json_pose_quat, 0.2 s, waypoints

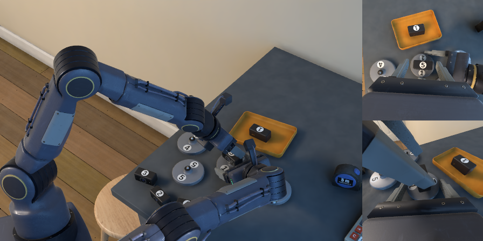R 584 247 888, -22 82 -52, 97 26 1, 89. L 580 259 954, 46 20 -86, 41 -91 0, 72. Camera 357 -824 2162, 7 71 -70, 97 -20 -11
{"right": {"position": [0.584, 0.247, 0.888], "rotation": [0.387, -0.529, -0.693, -0.299], "gripper": 0.089}, "left": {"position": [0.580, 0.259, 0.954], "rotation": [0.054, -0.944, -0.202, -0.254], "gripper": 0.072}}

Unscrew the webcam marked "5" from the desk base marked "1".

{"right": {"position": [0.584, 0.247, 0.889], "rotation": [0.386, -0.530, -0.693, -0.299], "gripper": 0.073}}
